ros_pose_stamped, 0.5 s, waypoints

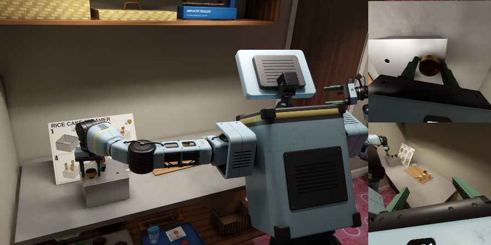R 278 -347 1236, 59 77 -25, 80 -50 34, 110. L 308 772 936, -1 0 -100, 9 100 0, 55. Base. Camera -856 716 1642, 88 -27 -38, -28 -96 4
right_pose: {position: {x: 0.2776, y: -0.3470, z: 1.2359}, orientation: {x: -0.634, y: -0.472, z: -0.589, w: 0.167}}
right_gripper: {position: 0.1100}
left_pose: {position: {x: 0.3078, y: 0.7722, z: 0.9364}, orientation: {x: -0.046, y: -0.999, z: -0.001, w: 0.006}}
left_gripper: {position: 0.0552}
base: {forward: 0.0000, left: 0.0000, turn_left: 0.000}

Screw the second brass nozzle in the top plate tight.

right_pose: {position: {x: 0.2776, y: -0.3470, z: 1.2360}, orientation: {x: -0.634, y: -0.472, z: -0.589, w: 0.167}}
left_pose: {position: {x: 0.3077, y: 0.7720, z: 0.9362}, orientation: {x: -0.019, y: -1.000, z: -0.002, w: 0.008}}
left_gripper: {position: 0.0392}
base: {forward: 0.0000, left: -0.0001, turn_left: 0.000}
